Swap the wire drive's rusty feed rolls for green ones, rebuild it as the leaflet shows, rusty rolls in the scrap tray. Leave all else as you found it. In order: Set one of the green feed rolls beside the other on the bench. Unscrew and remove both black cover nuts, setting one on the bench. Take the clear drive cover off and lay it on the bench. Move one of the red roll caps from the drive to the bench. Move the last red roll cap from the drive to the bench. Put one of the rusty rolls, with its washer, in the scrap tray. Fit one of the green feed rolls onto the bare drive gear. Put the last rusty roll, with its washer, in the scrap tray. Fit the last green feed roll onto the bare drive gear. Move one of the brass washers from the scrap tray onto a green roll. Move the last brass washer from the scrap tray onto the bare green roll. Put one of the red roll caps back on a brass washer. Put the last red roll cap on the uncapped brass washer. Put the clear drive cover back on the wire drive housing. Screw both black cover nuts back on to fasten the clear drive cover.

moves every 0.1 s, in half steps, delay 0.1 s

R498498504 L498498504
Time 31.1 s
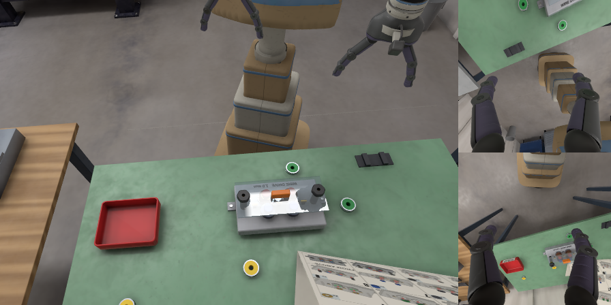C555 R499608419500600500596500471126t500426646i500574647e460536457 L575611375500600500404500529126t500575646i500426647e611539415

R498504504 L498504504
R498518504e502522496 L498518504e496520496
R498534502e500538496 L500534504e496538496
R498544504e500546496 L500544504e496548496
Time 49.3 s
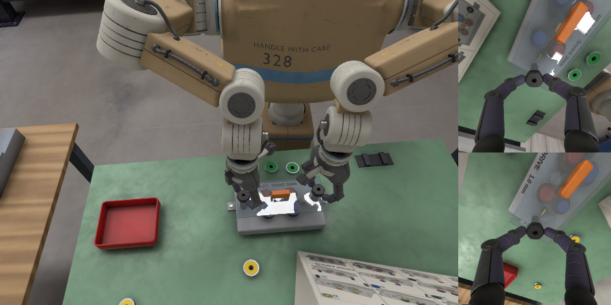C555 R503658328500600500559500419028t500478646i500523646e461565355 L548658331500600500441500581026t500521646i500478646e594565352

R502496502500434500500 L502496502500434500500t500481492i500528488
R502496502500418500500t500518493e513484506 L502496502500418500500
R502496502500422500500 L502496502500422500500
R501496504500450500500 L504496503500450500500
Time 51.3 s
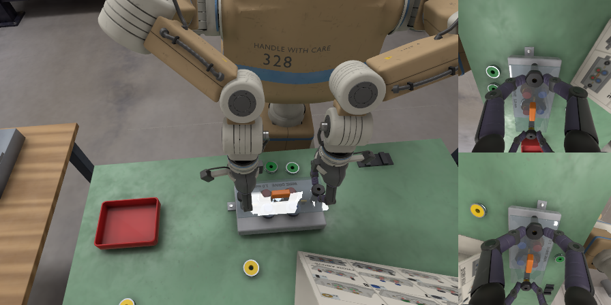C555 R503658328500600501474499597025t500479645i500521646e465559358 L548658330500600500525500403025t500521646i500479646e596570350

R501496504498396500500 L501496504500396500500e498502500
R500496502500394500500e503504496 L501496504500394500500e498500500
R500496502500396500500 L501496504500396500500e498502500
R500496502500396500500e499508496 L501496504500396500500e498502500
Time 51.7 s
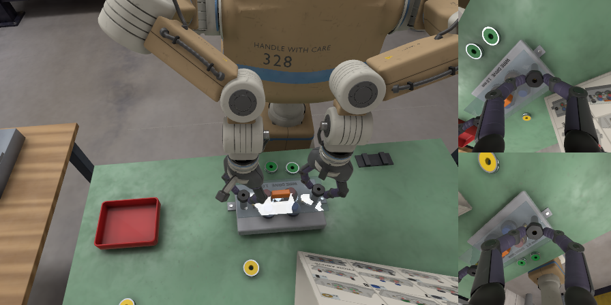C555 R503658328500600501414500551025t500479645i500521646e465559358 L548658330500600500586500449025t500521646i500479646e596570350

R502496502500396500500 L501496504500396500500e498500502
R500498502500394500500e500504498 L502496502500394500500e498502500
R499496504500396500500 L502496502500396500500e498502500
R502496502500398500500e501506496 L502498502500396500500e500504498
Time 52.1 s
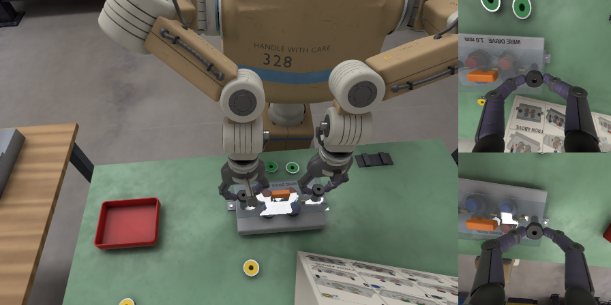C555 R503658328500600501403500476025t500479645i500521646e465559358 L548658330500600500597500524025t500521646i500479646e596570350

R502496502500396500500 L501496504500396500500e500502500
R500496502500396500500 L502496502500398500500
R502496502500402500500t500512496i500483494 L502496502500402500500t500488495i500518493e503514494
R502498502500440500500t500504499i500494499 L502498502500440500500t500496499i500506499
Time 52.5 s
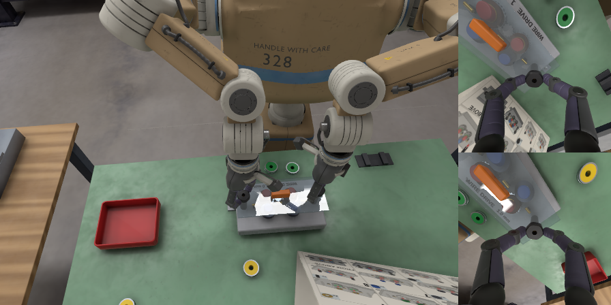C555 R503658328500600500446500416025t500479645i500521646e466558358 L548658330500600500554500584025t500521646i500479646e596571350

R500496502500484498500t500499500i500501500 L502498502500484500500t500501500i500499500
R500496502500542500500t500497500i500503500 L501496504500542500500t500503500i500497500
R502498502500588500500t500496500i500503500 L502498502500586500500t500505500i500495500
R502498502500608500500 L502498502500606502500e495478509
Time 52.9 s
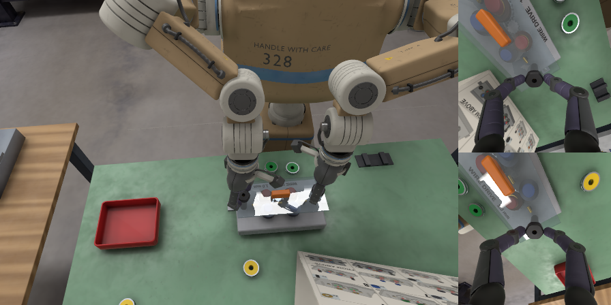C555 R503658328500600501443500418031t500476646i500523646e466557358 L548658331500600500557499582031t500524646i500476647e596571349

R501498504500608500500i500502500 L502498502500610502500i500498500
R501498504500608502500t500499500i500502500 L502496502500610500500i500499500
R502498502500610502500t500499500i500502500 L501496504500610500500
R502498502500610500500 L502496502500610500500e490480513
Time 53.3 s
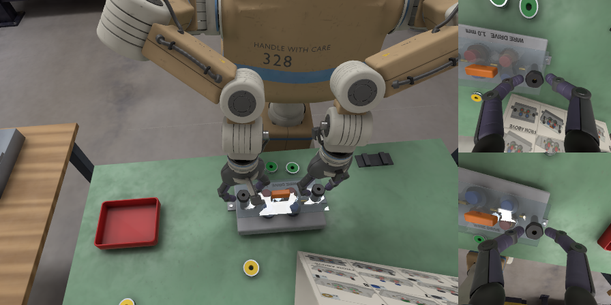C555 R503658328500600501401500485035t500474646i500526646e463561356 L548658331500600500599500515037t500527646i500473647e595567351

R502496502498608500500 L502498502500608500500
R502498502500610502500 L502498502500608502500
R501498504500608502500 L502498502500606502500
R502498502500608500500e495514495 L502496500500608500500
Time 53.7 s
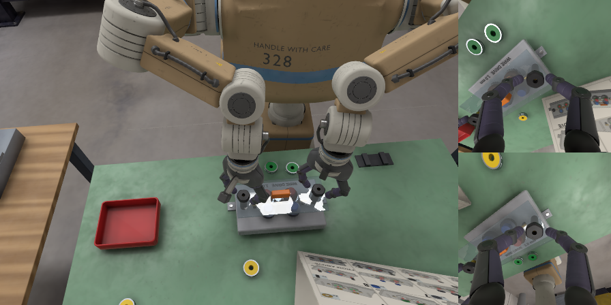C555 R503658328500600501421500562037t500473646i500526646e461566355 L548658331500600500579500439037t500527646i500473647e593562354

R500498502500608500500 L502498502500608500500e495498503
R502496502500610500500e503508496 L501498504500610500500
R502498502500610502500e504504499 L501498504500610502500e500502498
R501498504500610502500 L502496502500610502500e503506494
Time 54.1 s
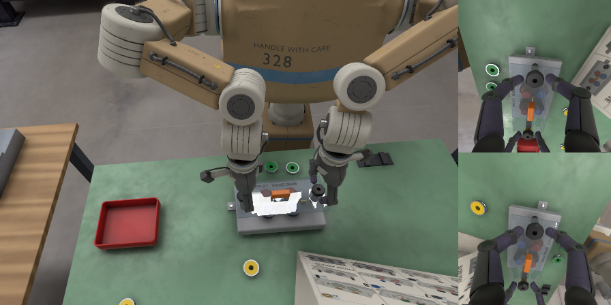C555 R503658328500600500490500600037t500473646i500526646e460568354 L548658331500600501510501401037t500527646i500473647e592560356

R501498504500610500500e504500499 L504498503500610500500e503508494
R502496502500608500500 L502498502498608500500
R502496502500608500500e504498501 L502498502498608500500e498502502
R502498502500610500500 L502496502500610500500e501506496
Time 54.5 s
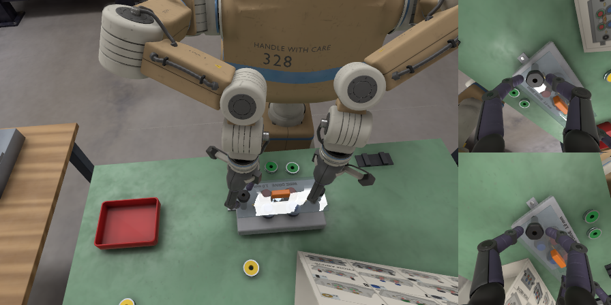C555 R503658328500600500566500575037t500473646i500527646e460568354 L548658330500600500435500424037t500527646i500473647e592560356

R502498502500608500500e500506498 L502496502500608502500e501506496
R502496502500610500500e502500500 L502498502500610502500e498502500
R502498502500610500500 L502498502500610500500e496504499
R502496502500610500500e502500498 L502498502500610500500e496502499
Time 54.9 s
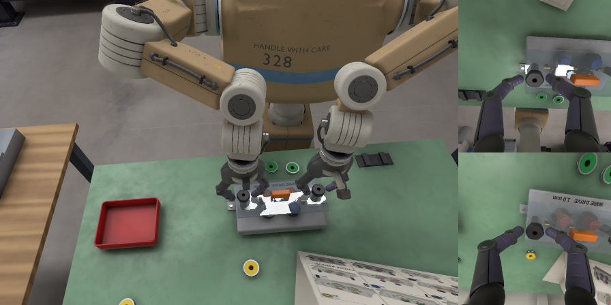C555 R503658328500600500600500504037t500473646i500527646e460568354 L548658330500600500400500496037t500527646i500473647e592560356

R500498502500608500500t500504500i500495500 L502498502500608500500t500495500i500505500e498502500
R501498504500610500500e504500501 L502498502500610500500e500504498
R501498504500600500500t500504500e504496501 L501498504500600502500t500495500i500505500
R502496502500562500500t500504500i500495500 L502496502500564502500t500495500i500505500
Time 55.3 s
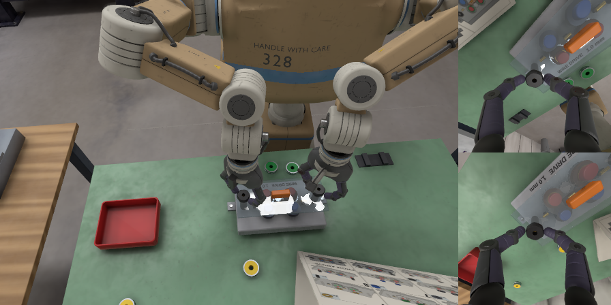C555 R503658328500600501573500431030t500476646i500523647e460569354 L548658330500600500427500568030t500523646i500477647e592561356

R500496502500524500500t500504500i500501500 L502496502500526500500t500497499i500504499
Rt500503499i500495498 Lt500491497i500514495
Rt500508497i500485495 Lt500485494i500522491
Rt500514495i500476491 Lt500483493i500525489
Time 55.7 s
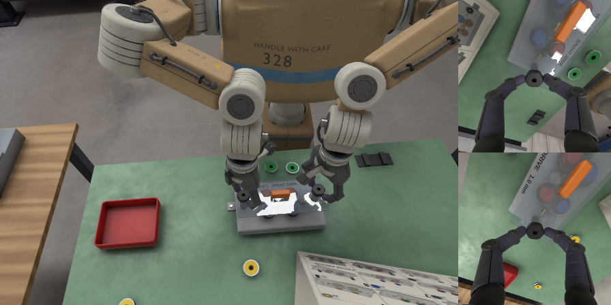C555 R503658328500600501558500419028t500478646i500523647e459568354 L548658331500600500442500582027t500521646i500478647e591559356

Rt500515494i500475490 Lt500483493i500525490
Rt500516494
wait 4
L502494502
hold
hold
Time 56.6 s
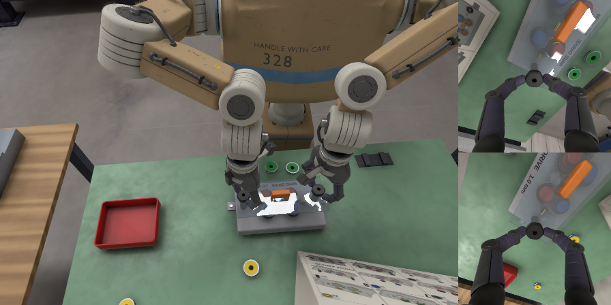C555 R503658328500600501558500419025t500479645i500521646e459568354 L548658331500600501442500581025t500521646i500479646e591559356

R499496504500456500500 L502496502500454500500
R499496504500410500500 L502494502500410500500
R501496504500394502500e511482506 L502494502500394500500
R501496504500390500500 L502496502498390500500
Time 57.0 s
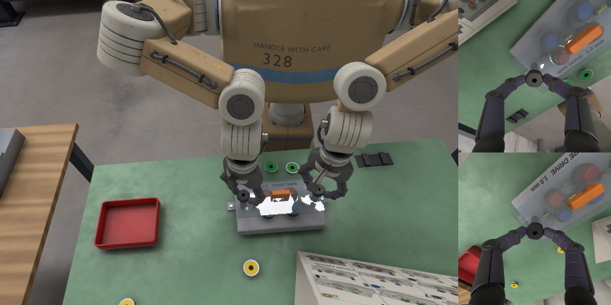C555 R503658328500600501586500449025t500479645i500521646e460567354 L548658331500600501414499551025t500521646i500479646e593561355

R499496504500388500500 L502496502498388500500
R499496504500390500500e515482506 L502494502500390500500
R501496504500390500500 L502494502500390500500
R501496504500390500500 L502496502500390498500
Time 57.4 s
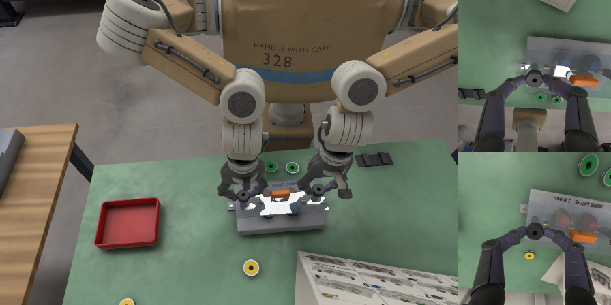C555 R503658328500600501596500528025t500479645i500521646e462563356 L548658330499600500404499472025t500521646i500479646e595566352

R499496504500390500500 L502496502500390498500
R499496504500390500500e515482508 L502494502500390500500e501512494
R499496504500390500500e510490503 L504494503500392500500e500504498
R499496504500390500500 L503496505500392500500e500500500
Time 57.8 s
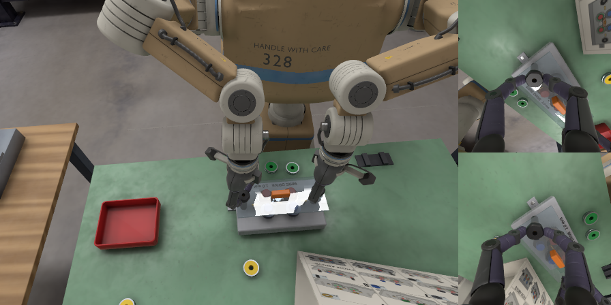C555 R503658328500600500545500589025t500479645i500521646e464559357 L548658330500600500455500411025t500521646i500479646e596570350

R499496504500392500500e500504498 L501496504500392500500e498500502
R499496504500392500500 L501494504500390500500e498502500
R499496504500390500500e501506496 L501494504500390500500e496500501
R499496504500392500500 L501496504500392500500e496504499
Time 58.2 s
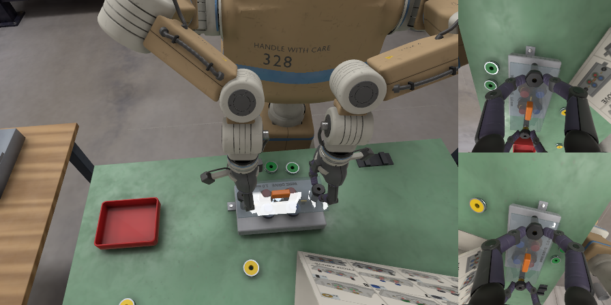C555 R503658328500600501467499594025t500479646i500521646e465558358 L548658330500600500533500406025t500521646i500479646e596570350

R499496504500390500500e499506496 L501496504500390500500e496504501
R499496504500388500500 L501494504500390500500e498498502
R499496504500390500500e498506498 L501494504502390500500e498502500
R499496504500390500500 L501496504502390500500e498502500
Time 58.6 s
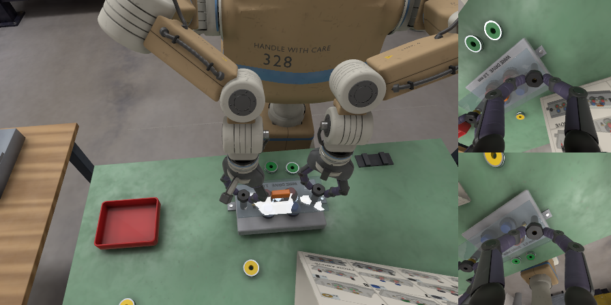C555 R503658328500600501409500541025t500479646i500520646e465559358 L548658330500600500591500459025t500521646i500479646e596570350

R500496502500390500500e499506496 L501496504500390500500e498502500
R499496504500392500500 L501494504500392500500e498500500
R499496504500392500500e500504498 L501494504500392500500e498500500
R499496504500390500500 L501494504500388500500e498504500
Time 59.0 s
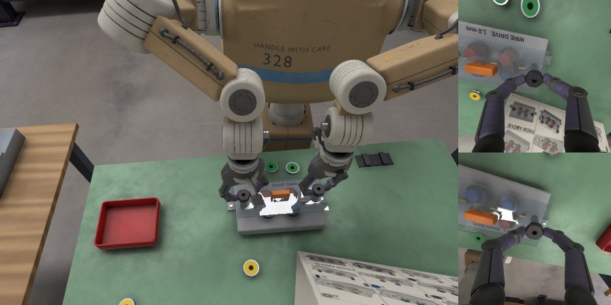C555 R503657328500600501407500462025t500479646i500521646e465559358 L548658330500600500593500538025t500521646i500479646e596570350

R500496502500390500500 L499496504500388500500
R500496502500396500500t500512496i500482494 L499496504500396500500t500488495i500519493e498506498
R499496504500434500500t500504499i500494499 L502496502500436500500t500496499i500506498
R499496504500484500500t500499500i500501500 L502496502500486500500t500501500i500499500
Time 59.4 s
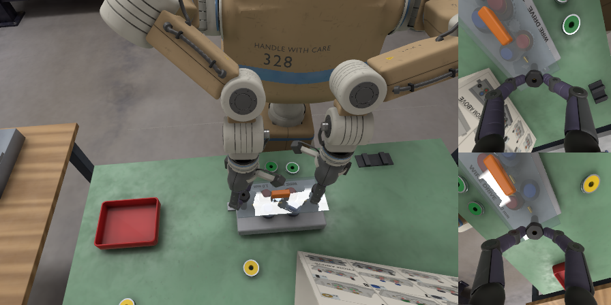C555 R503657328500600500459500409025t500479646i500521646e466557359 L548658330500600500541500591025t500521646i500479647e596571349

R500496502500542500500t500497500i500503500 L500496502500542500500t500503500i500497500
R500498502500586500500t500496500i500503500 L500496502500586500500t500505500i500496500e495482509
R500498502500606500500t500497500 L502496502500606500500
R502498502500610500500i500502500 L502496502500608502500i500497500
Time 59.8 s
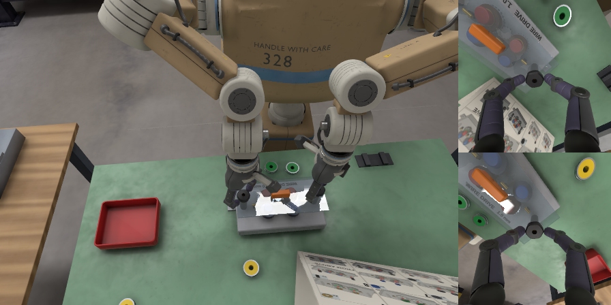C555 R503657328500600501428500430032t500475646i500524647e465558358 L548657330500600500572500569033t500525646i500475647e595569350

R502496502500612500500t500499500i500502500 L502498502500610502500e494476513
R502498502500608502500t500499500 L504498503500608500500t500501500
R502498502500610502500t500499500 L502496502500610500500
R502498502498606500500t500499500i500501500 L501498504500608500500
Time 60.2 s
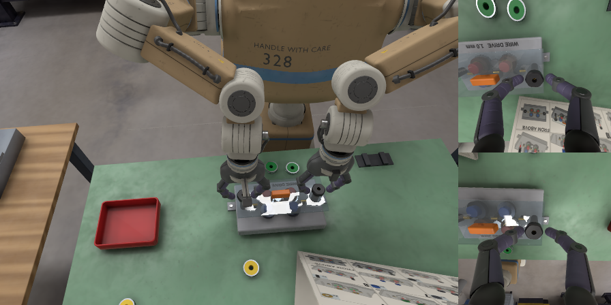C555 R503657328500600501400500506036t500473646i500526647e462562356 L548657330500600500600500494037t500527646i500473647e594564353

R502498502498608500500 L502498502500608502500
R501496504500610500500 L502496502500608502500
R502496502500608502500 L502496502500608500500e495498503
R502498502500610502500 L502498502500610500500e496506497
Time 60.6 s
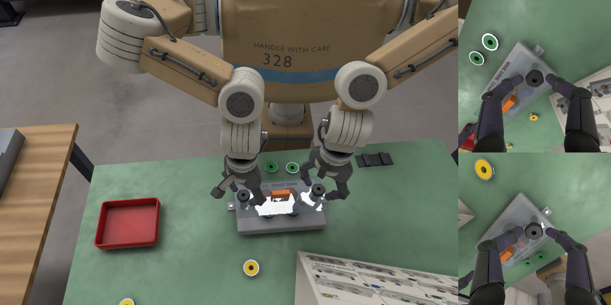C555 R503657328500600500435500576037t500473646i500527647e460566355 L548657330500600500565500424038t500527646i500473647e592560356

R502498502500608500500e503504496 L502498502500608500500e498504498
R502498502500610500500e504498501 L502498502500610500500e500504498
R501498504500608500500 L501498504500610500500e501508496
R501496504500608500500e502502498 L502498502500608502500
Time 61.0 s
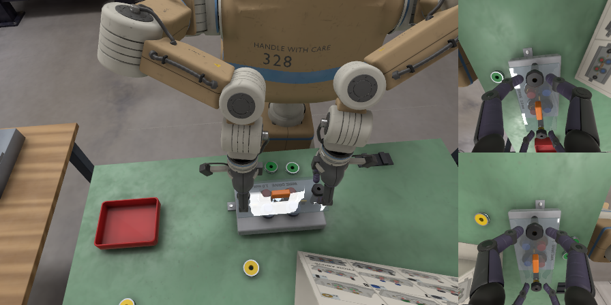C555 R503658328500600500510500599037t500473646i500527647e460568354 L548657331500600501490501401038t500527646i500473647e592560356

R502496502500610500500 L502498502500608502500e498498502
R502498502500610500500e504500499 L504498503498610500500e500504498
R502498502500608500500e504498501 L502498502498608500500e500506498
R502496502500608500500 L502496502500608500500e498502500
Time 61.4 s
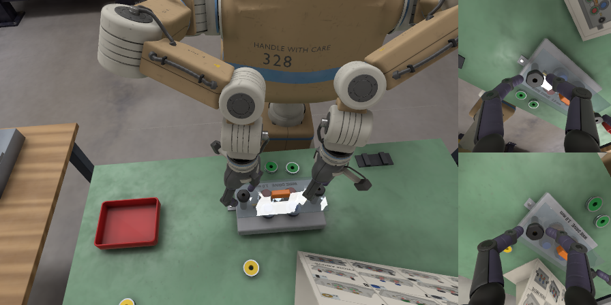C555 R503657328500600500579500561037t500473646i500527647e459568354 L548657330500600500421500439038t500527646i500473647e592560356

R502496502500610500500e504500499 L502496502500612500500e498502500
R502498502500608500500 L502498502500610502500e498502500
R501498504500608500500e504498501 L502498502500608500500e498502500
R502498502500608500500t500505500i500495500 L502496502500606500500t500495500i500505500e498504498
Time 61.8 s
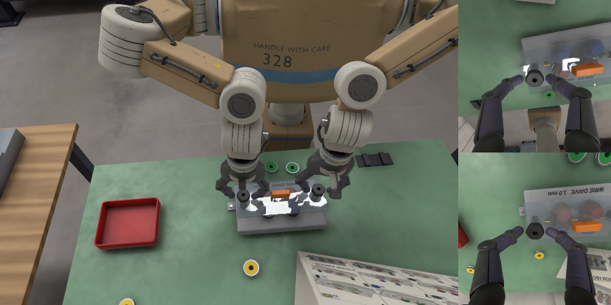C555 R503657328500600500599500485037t500473646i500527647e459568354 L548658330500600500401500516038t500527646i500473647e592560356

R502496502500610500500e504500499 L501496504500610500500
R500498502500602500500t500505500i500495500e502498500 L502498502500600502500t500495500i500505500e500502498
R499496504500564500500t500505500i500495500 L502498502500564502500t500495500i500505500
R502496502500524500500t500505500i500499500 L502498502500524500500t500495500i500501500
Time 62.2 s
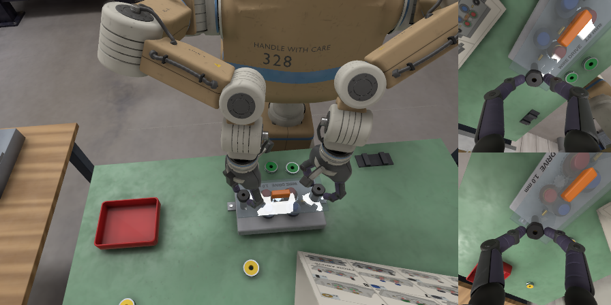C555 R503657328500600500562500421029t500478646i500523647e460568354 L548657331500600500438500578029t500523646i500477647e592559356

R502498502t500503499i500494498 Lt500496499i500506498
Rt500508497i500485495 L502498502500500500500t500491496i500515494
Rt500514494i500476490 Lt500485494i500524490
Rt500516494i500474490 Lt500484494i500525490
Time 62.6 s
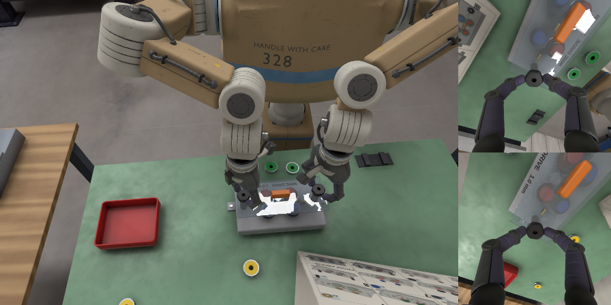C555 R503657328500600501558500419026t500479646i500522647e460568354 L548657331500600500442500581026t500521646i500478646e592560356

Rt500516494i500475490 Lt500484494
hold
R501496504500494500500 L502496502500492500500
R501496504500456500500 L502496502500456500500
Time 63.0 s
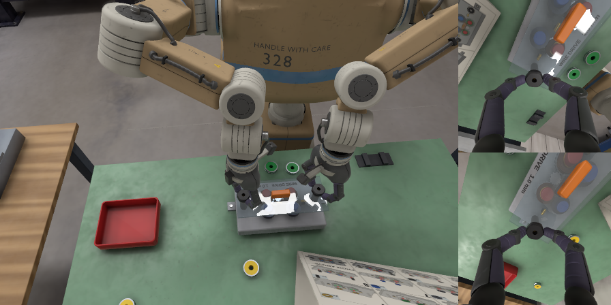C555 R503657328500600501559500419025t500480646i500521646e460568354 L548658330500600500441500581025t500521646i500479646e592560356

R502496502500414500500 L502496502500414500500
R502496502500394500500 L502496502500394500500
R501496504500390500500e511480508 L502496502498390500500
R501496504500392500500 L502496502498392500500
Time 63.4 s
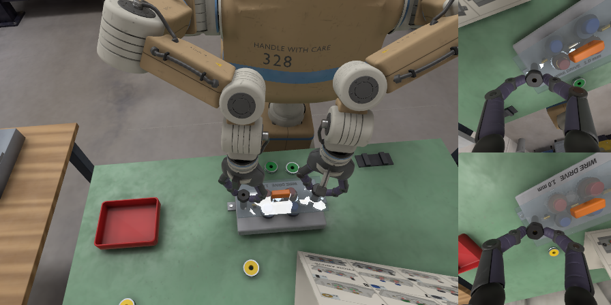C555 R503657328500600501595500468025t500480646i500521646e460566355 L548657330500600501405499532025t500521646i500479646e594563354

R501496504500392500500 L502496502500392500500
R501496504500392500500 L502496502500392500500
R501496504500392500500e513480508 L502496502500392498500
R499496504500390500500 L501496504500390498500
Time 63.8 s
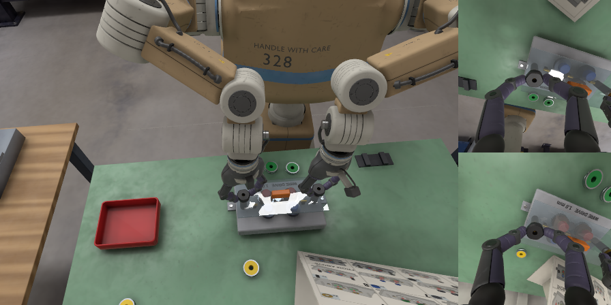C555 R503657328500600500588500547025t500480646i500521646e462562356 L548657330500600500412500453025t500521646i500479646e596567351

R499496504500392500500 L501496504500392500500e499510496
R499496504500392500500e504498501 L502496502500392500500e498500500
R499496504500392500500 L501496504500392500500e498502500
R499496504500390500500e500504498 L501496504500390500500e498500502
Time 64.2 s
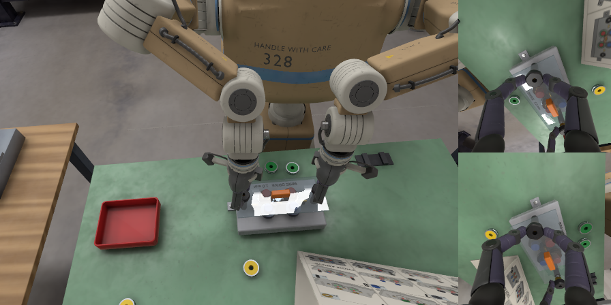C555 R503657328500600500526500596025t500479646i500521646e464559358 L548657330500600500474500404025t500521646i500479646e596570350

R499496504500392500500 L501496504500392500500e500502500
R499496504500392500500e499506496 L501496504500392500500e496502501
R499496504500392500500 L501496504502392500500e496500501
R497496504500392500500e500504498 L501496504502390500500
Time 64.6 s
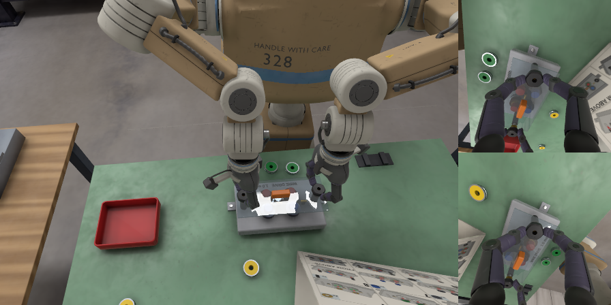C555 R503657328500600500449500586025t500479646i500521646e464559358 L548657330500600500551500414025t500521646i500479646e596570350

R497496504500390500500 L501496504500390500500e496502499
R499496504500390500500e501504496 L501496504500390500500e496500501
R499496504500390500500 L501496504500390500500e498502500
R498496502500390500500e501506496 L502496502500390500500e498502500
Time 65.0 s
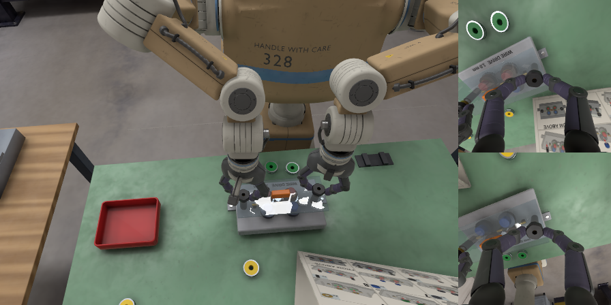C555 R503657328500600501402500521025t500479646i500521646e465558358 L548657330500600500598500479025t500521646i500479646e596570350

R500496502500392500500 L501496504500392500500e498502500
R500496502500392500500e501506496 L501496504500392500500e498500502
R500496502498392500500 L502496502500392500500
R500496502500390500500t500517493i500477491 L502496502500390500500e500506498
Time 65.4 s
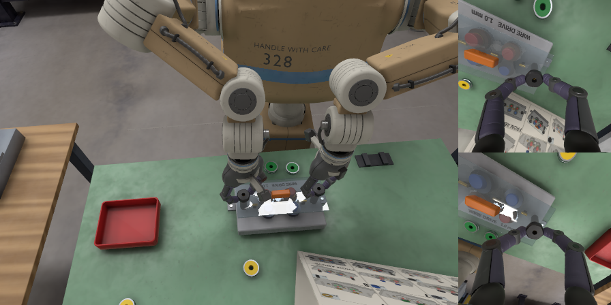C555 R503657328500600501418500443025t500479646i500521646e465558358 L548657330500600500582500557025t500521646i500479646e596570350

R500496502500400500500t500513495i500482494 L501496504500398502500t500488495i500518494e500504498
R500496502500436500500t500504499i500494499 L501496504500436500500t500496499i500506499
R500496502500486500500t500499500i500501500 L502498502500486500500t500501500i500499500
R500498502500542500500t500497500i500503500 L500498502500542500500t500503500i500497500
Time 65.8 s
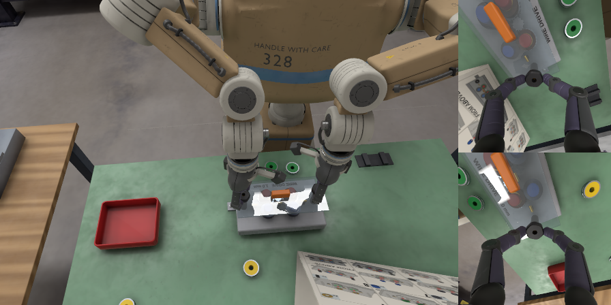C555 R503657328500600501462500408027t500478646i500522647e466556359 L548657331500600500538500592027t500521646i500478647e596571350

R502498502500586500500t500495500i500505500 L502498502500586500500t500505500i500496500
R502498502500606500500t500495500i500505500 L502498502500606500500e492478511
R502498502500608502500i500503500 L502496502500608502500
R499496504500612502500 L502496502500612502500
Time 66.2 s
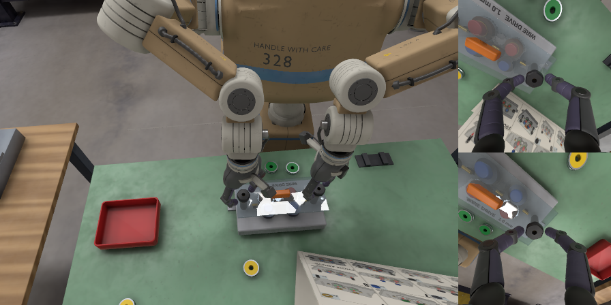C555 R503657328500600501415501447037t500473646i500527647e464559358 L548657330500600500585500553035t500526646i500474647e595568351

R501498504500610500500 L502498502500610500500t500501500
R502498502498608500500 L502498502500608500500i500499500e486480514
R500498502500608502500 L502498502500608500500
R502498502500610502500 L501496504500610500500
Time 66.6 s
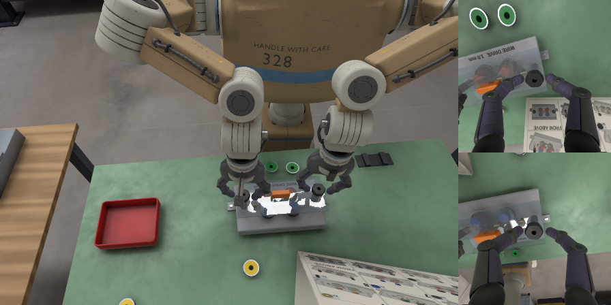C555 R503657328500600500403500525038t500472646i500527647e461563356 L548657330500600500597500475037t500527646i500474647e594563353

R502498502500610500500 L502496502500610500500
R502496502500608500500 L502496502500608502500e495494505
R502496502500606500500e501512494 L502498502500606502500e500502498
R503498505500610502500 L502498502500610500500e501506496
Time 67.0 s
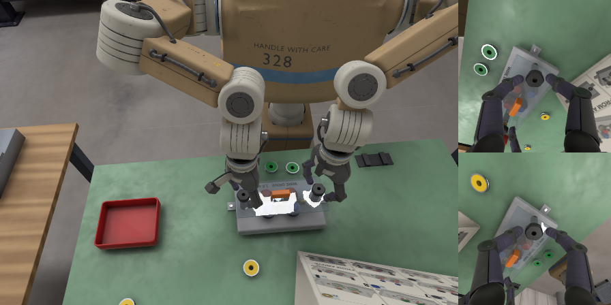C555 R503657328500600500451500587038t500472646i500527647e459567354 L548657330500600500549500413037t500527646i500473647e592560356

R501498504500610502500e504502499 L502498502500610500500e499506496
R502498502500610500500 L502498502500610500500
R502496502500608500500e504498501 L502498502500608500500e498502500
R502498502500608500500 L501498504500608500500e503506496
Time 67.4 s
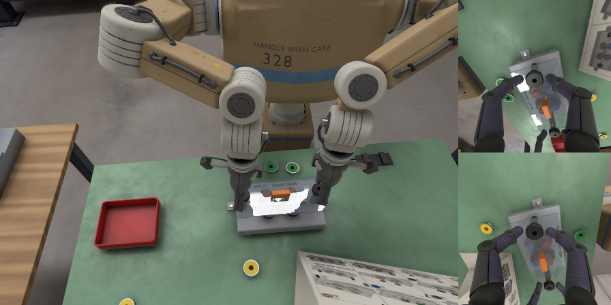C555 R503657328500600501530499595038t500472646i500527647e459568354 L548657330500600500470501405037t500527646i500473647e592560356

R502498502500610500500e504500501 L502496502500610502500e503504496
R502498502500610500500e504498501 L502498502500610502500e500502500
R502496502500610500500 L502498502500610500500e498502500
R501496504500608500500e502500498 L501496504498608500500e498502500
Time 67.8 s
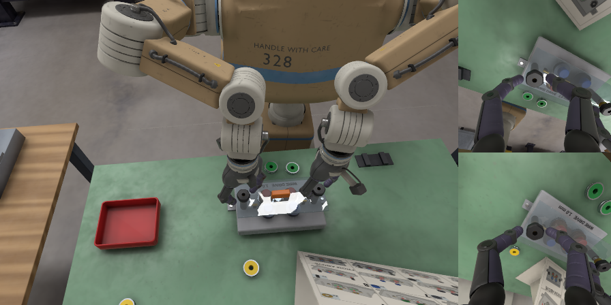C555 R503657328500600500590500544038t500472646i500527647e460568354 L548657330500600501410500456037t500527646i500473647e592560356

R502496502500610500500 L502496502500610500500e498502500
R502498502500608500500e504502499 L502498502500608500500e500504498
R500498502500612500500t500505500i500494500 L502498502500610502500t500495500i500506500
R502496502500610500500e502504498 L502498502500610502500e498500500
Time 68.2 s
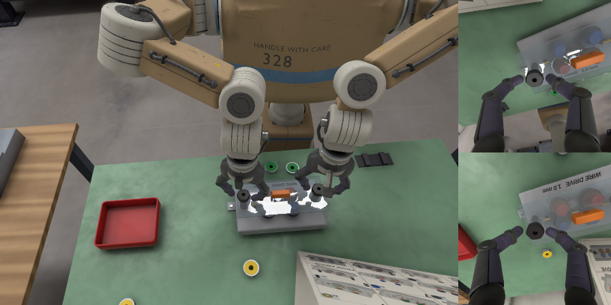C555 R503657328500600500594500465038t500472646i500527647e459568354 L548657331500600500406500534037t500527646i500473647e592560356

R502498502500602500500t500505500i500494500e506496501 L502498502500604500500t500495500e501508496
R501498504500562502500t500505500i500497500 L502498502500562500500t500495500i500501500
R501496504500524500500t500505500i500499500 L502498502500524500500t500497499i500505498
Rt500503499i500493498 Lt500492497i500514495
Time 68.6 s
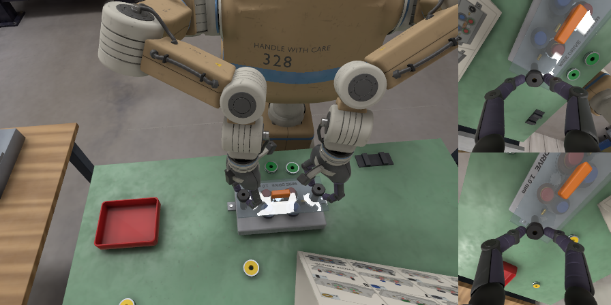C555 R503657328500600500558501419029t500478646i500523647e460568354 L548657330500600500441500581028t500522646i500477647e592560356

Rt500508497i500483494 Lt500486494i500523491
Rt500514494i500474489 Lt500484494i500525490
Rt500516494i500473489 Lt500484494
hold
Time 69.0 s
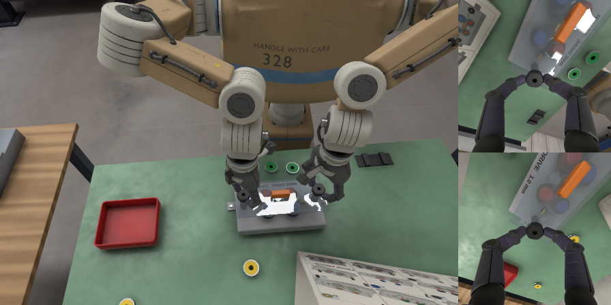C555 R503657328500600501558500419025t500479646i500521647e459568354 L548657330500600500442500581025t500521646i500479646e592560356

Rt500516494
R500496502500492500500 L501496504500492500500
R500496502500456500500 L501496504500454500500
R499496504500416500500 L502496502500414500500
